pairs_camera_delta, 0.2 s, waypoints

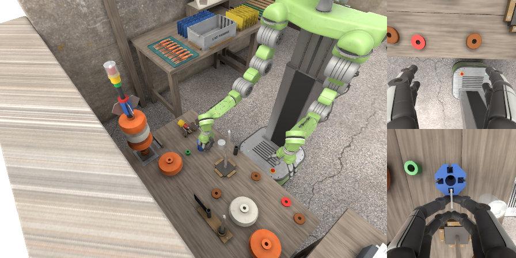R 82 111 1399, 5 64 77, 78 -51 36, 0, tips 18 -7 147, 18 8 147, -18 5 146, -18 -6 146. L 476 200 1197, 6 63 77, -62 -58 52, 126, tips 18 74 147, 18 -74 147, -18 -74 147, -18 74 147. Base. Camera 1235, -6 -63 -77

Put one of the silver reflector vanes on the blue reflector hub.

R: position x=+0 y=+0 z=+0 rotation rx=+0.0 ry=+0.2 rz=-0.1 grip=+1 thumb thumb_x=+0 thumb_y=-1 thumb_z=+0 index index_x=+0 index_y=+1 index_z=+0 middle middle_x=+0 middle_y=+2 middle_z=+0 ring ring_x=+0 ring_y=-1 ring_z=+0 | L: position x=+0 y=+0 z=+0 rotation rx=+0.0 ry=+0.0 rz=+0.0 | base forward=+0 left=+0 turn_left=+0.0
